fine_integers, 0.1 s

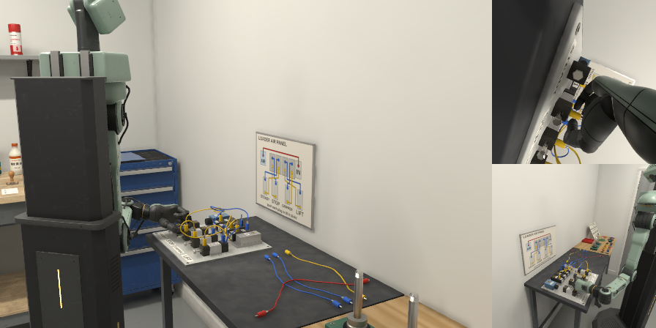R 481 -100 49, -35 -90 -25, 93 -37 4, 13, tips 22 34 128, 24 79 130, 8 53 89, -13 48 79. Base. Camera -1187 -768 651, 95 24 -19, 25 -97 0
48059,-10011,4896,17127,11214,-12876,1263,2193,3409,12835,2352,7905,13034,791,5260,8922,-1345,4813,7929,0,0,0

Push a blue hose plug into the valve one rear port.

48232,-9378,5559,17127,11213,-12876,1232,2177,3431,12820,2353,7890,13036,791,5265,8939,-1347,4808,7909,7,4,4
